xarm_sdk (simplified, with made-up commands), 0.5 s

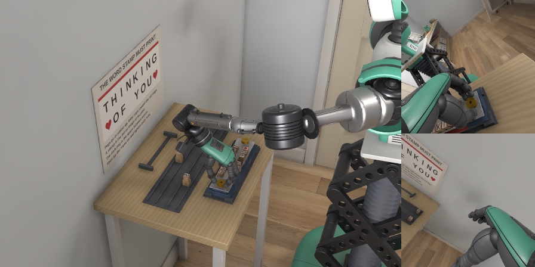R 442 -179 1277, 0 0 -100, 100 0 0, 96, tips 15 -12 123, 21 106 124, 4 106 125, -13 107 122, -28 104 102. L 428 336 893, -3 1 -100, 99 10 -3, 23, tips 15 -27 124, 24 -64 125, 6 -65 125, -11 -43 56, -22 -42 51. Base. Camera 45 1426 1939, 30 -74 -60, -92 -38 0
right.set_servo_cartesian([441.9, -179.5, 1277.4, 180.0, -0.1, 90.1])
right.set_gripper_position(850)
right.move_thumb(15.0, -12.0, 123.1)
right.move_index(21.1, 105.6, 124.2)
right.move_middle(4.0, 106.3, 125.3)
right.move_ring(-12.5, 106.7, 121.6)
right.move_little(-28.1, 104.4, 102.2)
left.set_servo_cartesian([428.5, 336.4, 893.5, -178.3, -0.7, 95.8])
left.set_gripper_position(202)
left.move_thumb(15.3, -27.0, 123.8)
left.move_index(24.5, -64.2, 125.1)
left.move_middle(6.1, -65.5, 125.4)
left.move_ring(-10.5, -42.9, 55.8)
left.move_little(-22.3, -42.0, 50.8)
base.move(0.0, 0.0, 0.0)

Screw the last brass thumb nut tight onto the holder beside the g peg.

right.set_servo_cartesian([441.6, -178.9, 1277.7, 180.0, -0.1, 90.1])
left.set_servo_cartesian([427.6, 337.2, 900.5, -179.0, -0.6, 162.3])
left.set_gripper_position(259)
left.move_thumb(15.3, -25.0, 123.8)
left.move_index(23.5, -68.9, 125.2)
left.move_middle(6.1, -68.7, 125.6)
left.move_ring(-10.5, -41.9, 58.9)
left.move_little(-21.4, -39.0, 54.9)
base.move(-0.2, 0.0, 0.0)
